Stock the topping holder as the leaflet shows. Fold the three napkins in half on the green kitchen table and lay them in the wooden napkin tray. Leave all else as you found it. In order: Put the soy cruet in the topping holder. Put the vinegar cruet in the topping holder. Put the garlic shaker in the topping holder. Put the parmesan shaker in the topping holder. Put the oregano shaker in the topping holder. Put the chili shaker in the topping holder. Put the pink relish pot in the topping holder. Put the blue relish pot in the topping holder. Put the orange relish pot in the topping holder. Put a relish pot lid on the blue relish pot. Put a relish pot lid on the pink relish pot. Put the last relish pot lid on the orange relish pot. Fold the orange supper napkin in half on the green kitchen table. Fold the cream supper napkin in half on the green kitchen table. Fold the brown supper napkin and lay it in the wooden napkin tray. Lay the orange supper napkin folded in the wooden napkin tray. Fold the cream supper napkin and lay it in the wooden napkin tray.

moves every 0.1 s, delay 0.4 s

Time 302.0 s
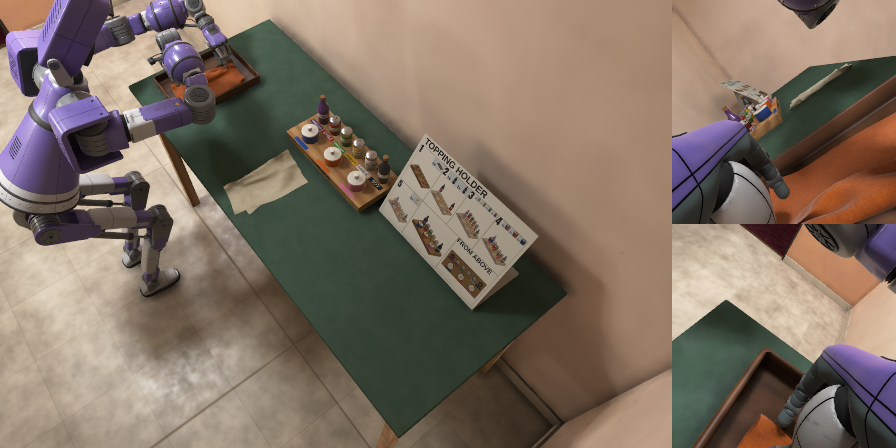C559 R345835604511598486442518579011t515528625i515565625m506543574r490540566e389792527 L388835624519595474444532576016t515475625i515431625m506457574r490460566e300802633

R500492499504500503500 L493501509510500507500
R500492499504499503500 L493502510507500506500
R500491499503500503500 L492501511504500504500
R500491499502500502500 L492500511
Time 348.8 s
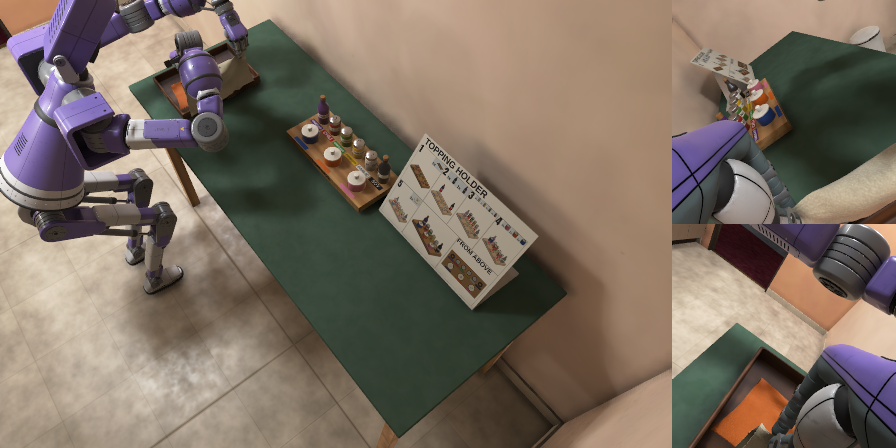C559 R367807576501600498440503580000t514538624i517552626m507545563r490543555e402783492 L409808605504600495441507580000t515462625i517448626m507455563r490457556e325781623

R488512516498500498500e497499521 L488512516497500498500
R487513517498500498500e496499523 L487513517497500498500
R487514518497500498500e495500525 L487514518496500497500
R486515518497500498500e494502526 L487515518496500497500
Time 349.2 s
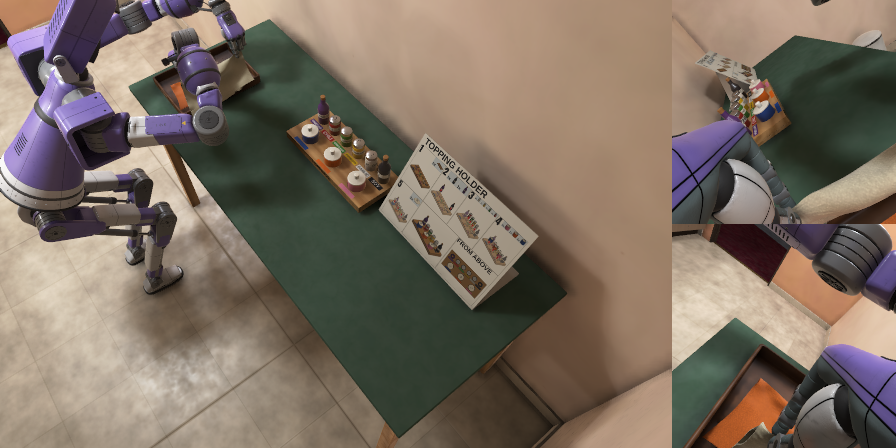C559 R363811581504600495441506580000t514538624i517552626m507545563r490543555e402784500 L405812611508599491441512580000t515462625i517448626m507455563r490457556e320786627

R487514518498501498500e494502523 L487513517496500497500
R488514516499500498500e494503520 L488513516497500498500
R489513515499500499500 L489512515497500498500
R489514515498500499500 L489512514497500498500
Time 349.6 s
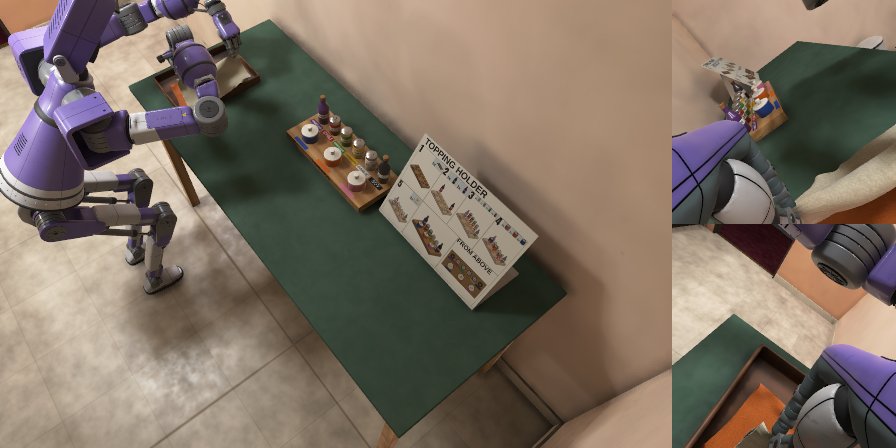C559 R358817588507599491441511580000t514538624i517552626m507545563r490543555e401784509 L400818618511598486442518579000t515462625i517448626m507455563r490457556e314791632

R490514514498500498500 L490513514497500498500
R489514514498500498500 L490513514497500498500
R490512513 L491512513498500498500e491504504
R491512512499500499500 L491511512498500498500
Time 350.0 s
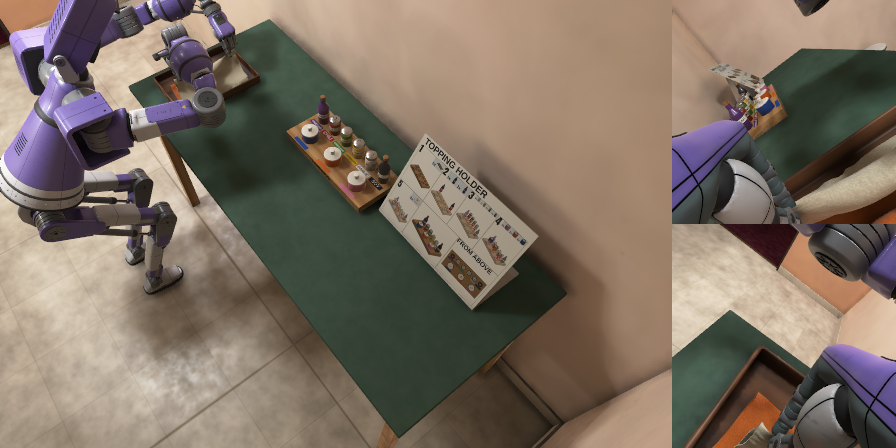C559 R353823595509599488441515579000t514538624i517552626m507545563r490543555e398785519 L395823624515597481442524578000t515462625i517448626m507455563r490457556e309796635

R492511511 L492510510498500499500
R493510510 L493509509
R493509508 L495508508499500499500
R494508507 L495507507
